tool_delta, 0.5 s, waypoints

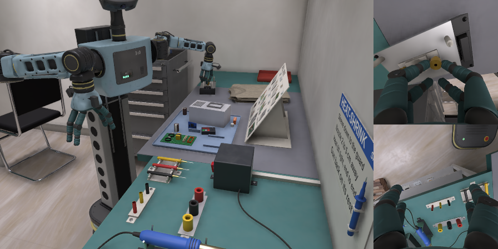R -304 382 792, 0 100 0, 60 0 80, 112, tips 19 -66 131, 19 66 131, -19 66 131, -19 -66 131. L 114 532 1842, -12 99 7, -48 0 -88, 16, tips 19 16 130, 19 -16 131, -19 -12 130, -19 12 130. Base. Camera 602, -1 42 91, 100 2 0

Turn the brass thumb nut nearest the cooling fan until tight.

R500500500500500500500 L509483499517500623484t500485493i500524488m500519491r500481491 B500500500
